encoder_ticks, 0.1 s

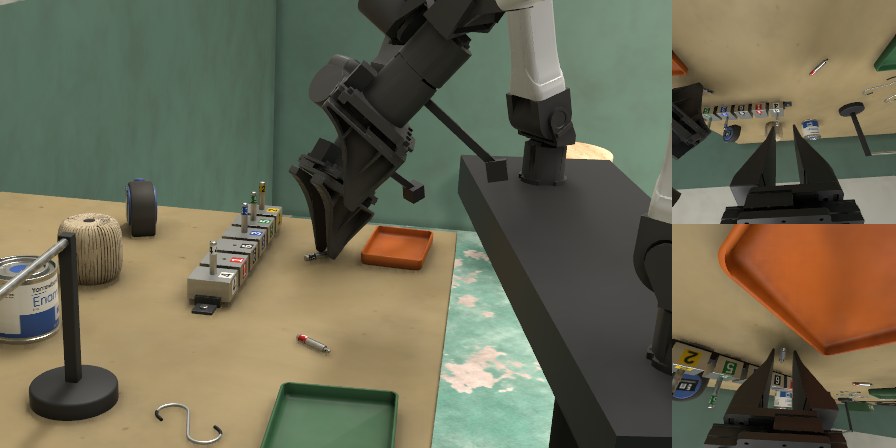R joints 31 15 132 -3 89 -1, 379 -103 14, 48 31 -82, -54 84 0, 25. L joints 40 -3 120 28 109 26, 359 97 145, 63 -9 -77, 14 99 0, 24. Camera 419 1121 461, -4 -95 -32, -100 2 4
2406,2224,3553,2020,3063,2038,25,2506,2019,3410,2367,3293,2342,24

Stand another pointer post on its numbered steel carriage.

2406,2224,3553,2018,3066,2039,0,2506,2019,3410,2367,3293,2342,24
